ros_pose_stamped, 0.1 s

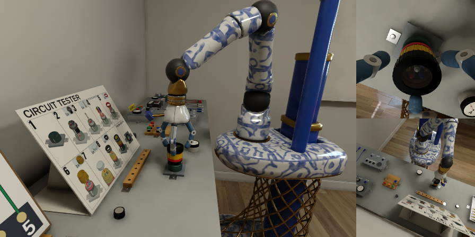R 426 189 94, 0 0 -100, -26 -97 0, 68, tips 0 -42 146, 37 21 146, -36 21 146. Base. Camera 496 828 390, -11 -95 -29, -99 11 3
pose: {position: {x: 0.4256, y: 0.1894, z: 0.0939}, orientation: {x: -0.992, y: 0.129, z: -0.001, w: 0.001}}
gripper: {position: 0.0680}
thumb: {thumb_x: 0.0000, thumb_y: -0.0419, thumb_z: 0.1461}
index: {index_x: 0.0368, index_y: 0.0208, index_z: 0.1463}
middle: {middle_x: -0.0362, middle_y: 0.0211, middle_z: 0.1463}
base: {forward: 0.0000, left: 0.0000, turn_left: 0.000}

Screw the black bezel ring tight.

pose: {position: {x: 0.4250, y: 0.1873, z: 0.1149}, orientation: {x: -0.992, y: 0.124, z: -0.005, w: 0.003}}
gripper: {position: 0.0686}
thumb: {thumb_x: 0.0000, thumb_y: -0.0422, thumb_z: 0.1461}
index: {index_x: 0.0367, index_y: 0.0210, index_z: 0.1463}
middle: {middle_x: -0.0365, middle_y: 0.0215, middle_z: 0.1463}
base: {forward: 0.0000, left: 0.0001, turn_left: 0.000}
